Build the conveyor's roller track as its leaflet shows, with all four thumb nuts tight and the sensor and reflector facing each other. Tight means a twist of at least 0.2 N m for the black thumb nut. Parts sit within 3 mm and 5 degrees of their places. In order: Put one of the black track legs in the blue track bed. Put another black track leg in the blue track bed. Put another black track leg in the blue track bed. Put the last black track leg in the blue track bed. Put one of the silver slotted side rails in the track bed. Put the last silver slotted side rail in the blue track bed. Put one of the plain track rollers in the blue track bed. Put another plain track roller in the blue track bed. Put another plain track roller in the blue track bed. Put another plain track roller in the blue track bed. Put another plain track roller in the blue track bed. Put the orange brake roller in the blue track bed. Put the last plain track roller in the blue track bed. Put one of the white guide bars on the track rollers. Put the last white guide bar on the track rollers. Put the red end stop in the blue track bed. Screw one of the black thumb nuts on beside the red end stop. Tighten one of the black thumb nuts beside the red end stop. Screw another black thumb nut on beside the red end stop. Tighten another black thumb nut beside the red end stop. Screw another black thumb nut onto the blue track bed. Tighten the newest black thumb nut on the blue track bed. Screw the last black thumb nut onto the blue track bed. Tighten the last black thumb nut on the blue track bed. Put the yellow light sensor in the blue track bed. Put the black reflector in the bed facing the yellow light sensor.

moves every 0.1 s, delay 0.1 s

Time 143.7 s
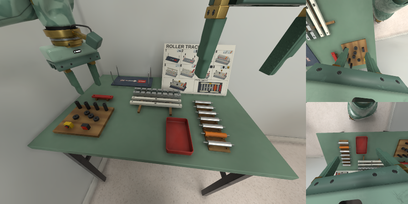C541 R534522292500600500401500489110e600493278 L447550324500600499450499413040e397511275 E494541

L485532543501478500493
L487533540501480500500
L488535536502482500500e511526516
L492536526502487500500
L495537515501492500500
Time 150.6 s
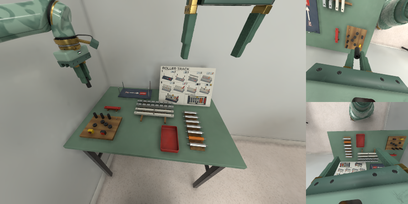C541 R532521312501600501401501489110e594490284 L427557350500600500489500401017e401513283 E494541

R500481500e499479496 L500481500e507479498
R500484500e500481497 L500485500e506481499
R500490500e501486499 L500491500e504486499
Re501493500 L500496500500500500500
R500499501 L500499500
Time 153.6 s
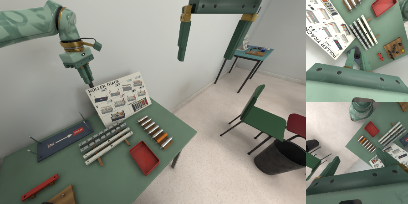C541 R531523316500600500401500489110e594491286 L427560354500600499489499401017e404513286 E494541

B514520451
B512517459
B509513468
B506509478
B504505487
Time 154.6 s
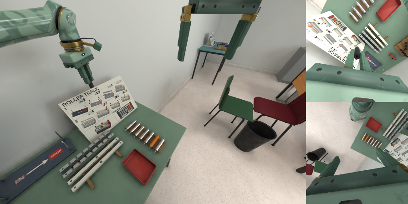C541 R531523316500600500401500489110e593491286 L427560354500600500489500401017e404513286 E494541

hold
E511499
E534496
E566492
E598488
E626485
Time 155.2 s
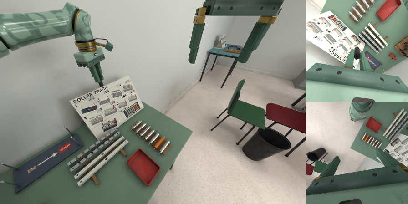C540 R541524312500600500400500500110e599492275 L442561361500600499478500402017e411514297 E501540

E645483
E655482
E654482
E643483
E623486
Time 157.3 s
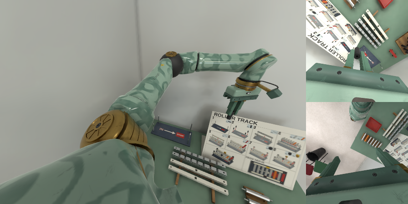C532 R591527217500600500468500595110e575495150 L586575346500600500401500484017e517522352 E572532

L462522537500497501500
L463521537500497500500
L463521537500497500500
L463522536500497500500
L463522536501497501500
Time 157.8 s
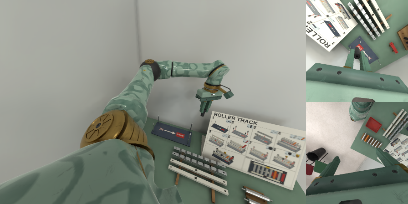C532 R591527217500600500468500595110e575495150 L566588366500600499402500478017e496531362 E572532

L462522537501497501500
L462522537500497500500
L463522537500497500500
L463521536501497500500
L463521536501497500500
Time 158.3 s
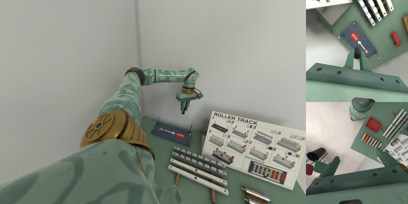C532 R591527217500600500468500595110e575495150 L546600385500600499404500473017e479539364 E572532

L463522536500497500500
L463522536500497501500
L463522537501497501500
L463522537501497500500
L463522536500497500500
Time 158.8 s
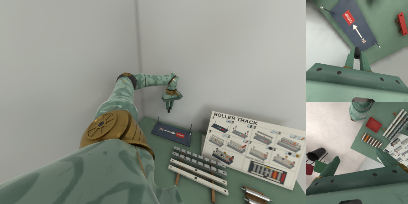C532 R591527217500600500468500595110e575495150 L526612405500600499405499468017e469545364 E572532

L465522534500497500500
L474523526501498500500
L484523516
L493517507501499500500
L499509501
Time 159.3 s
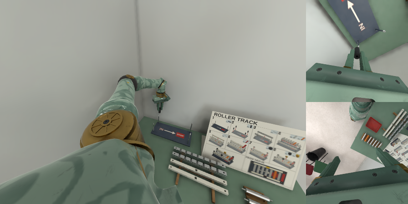C532 R591527217500600500468500595110e575495150 L512624418500600500407499464017e470547364 E572532

hold
hold
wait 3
L500500500
hold
hold
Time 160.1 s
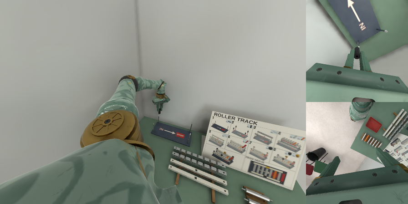C532 R591527217500600500468500595110e575495150 L512626418500600500407500464017e471548364 E572532

hold
L498504498
L496509496
L496512497
L498512499500500499500
L500515499
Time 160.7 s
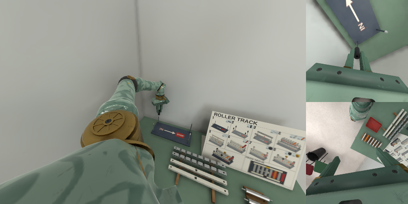C532 R591527217500600500468500595110e575495150 L511629418500600500407500464017e471548364 E572532

L500519500
L500527499
L501535500
L501535499
L501533498500500500500
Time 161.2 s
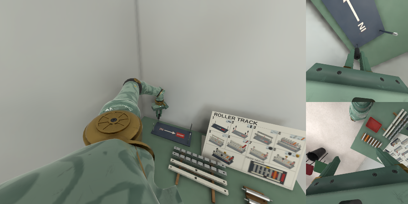C532 R591527217500600500468501595110e575495150 L511641418500600500407500464017e477552364 E572532

L501526498
L501517498
L501508499
hold
hold
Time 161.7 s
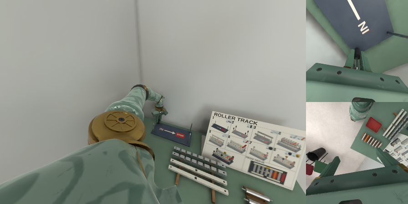C532 R591527217500600500468500595110e575495150 L511653418500600500407500464017e483559363 E572532

hold
L496500495
L491500491
L487499486
L484499485
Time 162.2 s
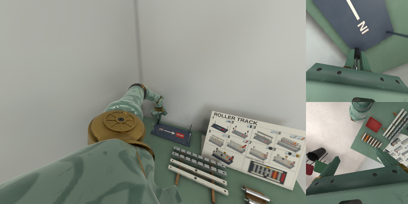C532 R591527217500600499468501595110e575495150 L509653416501600501407501464017e480557363 E572532

L483499485
L482499486
L482499487
L483499489
L488499494
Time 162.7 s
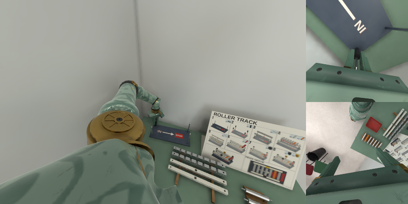C532 R591527217500600499468501595110e575495150 L503653410501600500407501464017e470553363 E572532

L493499499
L495500501
hold
hold
L491500502
L487500502
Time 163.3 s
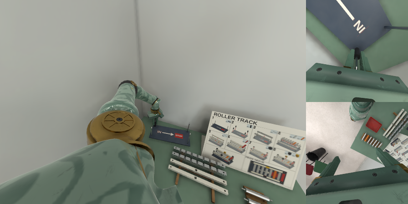C532 R591527217500600500468500595110e575495150 L503653409501600500407501464017e469553363 E572532

L483500503
L482500502
L486500502
L491500502
hold
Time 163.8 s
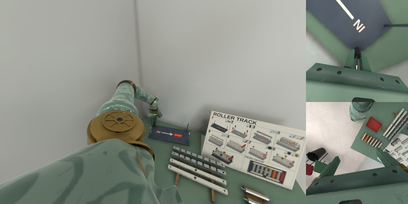C532 R591527217500600500468500595110e575495150 L500653410502600499407502464016e468553363 E572532

hold
hold
L496500501
L499500500
L500500500
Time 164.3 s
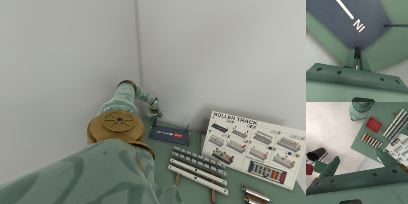C532 R591527217500600500468500595110e575495150 L501653410501600500407501464016e469553363 E572532

hold
hold
L499500500500500500516
hold
hold
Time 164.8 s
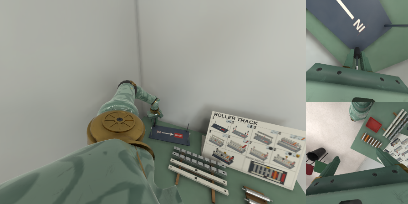C532 R591527217500600500468500595110e575495150 L501653409501600500407500463032e469553363 E572532

L500499500
hold
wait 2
L499490500
L499478500
L501464500
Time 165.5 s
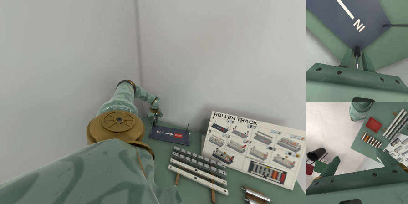C532 R591527217500600500468501595110e575495150 L501650409501600500407500464032e468552363 E572532

L504454499
L515454495500500501500
L528462490
L539476483
L542488474500500500500
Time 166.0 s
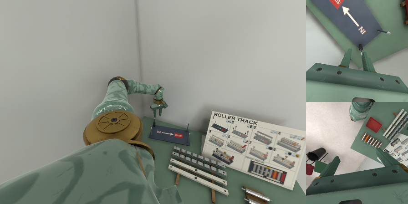C532 R591527217500600500468501595110e575495150 L510629407500600500407500464032e460548361 E572532

L534494462
L522495452
L514494447
L512494446
L512495446
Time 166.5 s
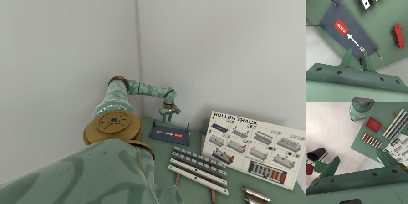C532 R591527217500600500468501595110e575495150 L524626384500600500407500464032e460548362 E572532

L511496449
L508496460
L505497473
L503499486
hold
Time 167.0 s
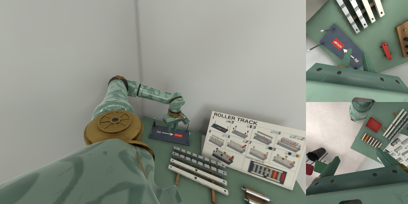C532 R591527217500600500468501595110e575495150 L529624364500600500407500464032e460548362 E572532

hold
hold
hold
B503497502
B507492505
B512487510
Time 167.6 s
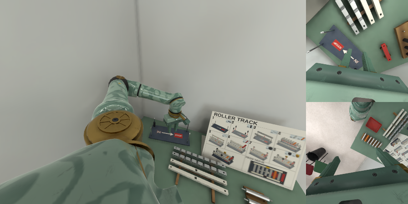C532 R591527217500600500468501595110e576495150 L529624363500600499407500464032e461548361 E572532

B517482514
B521477517
B525473519
B528471522
B529469524
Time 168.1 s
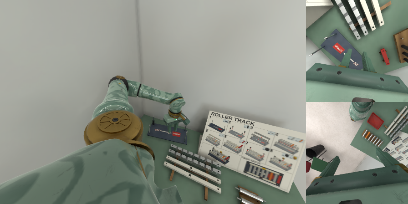C532 R591527217500600499468501595110e576495150 L529624363500600499407500464032e461548361 E572532

B530467524
B531467524
B530469524
B527471522
B524473519
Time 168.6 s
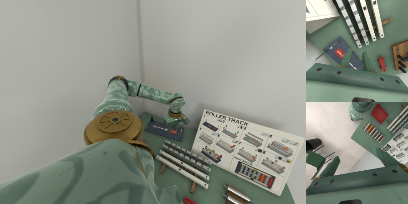C532 R591527217500600500468500595110e575495151 L529624363500600500407500464032e460548362 E572532

B521477517
B517482514
B512487509
B507493505
hold
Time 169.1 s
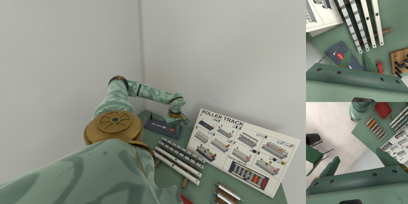C532 R591527217500600500468500595110e575495150 L529624363500600500407500464032e460548362 E572532

hold
hold
hold
hold
hold
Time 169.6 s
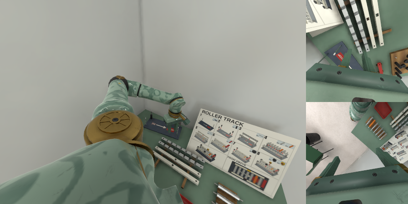C532 R591527217500600500468500595110e575495150 L529624363500600500407500464032e460548362 E572532

hold
L490501499500498500500
L479503499500495500500
L465506498500492500500
L453508498500490500500
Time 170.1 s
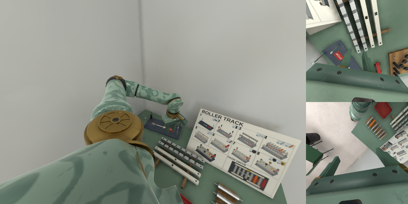C532 R591527217500600500468500595110e575495150 L525625363500600500408500461032e456547360 E572532

L446509497500488500500
L445510497500488500500e454495474
L445510497500488500500
L445510497500488500500
L444509497500487501500e463491467
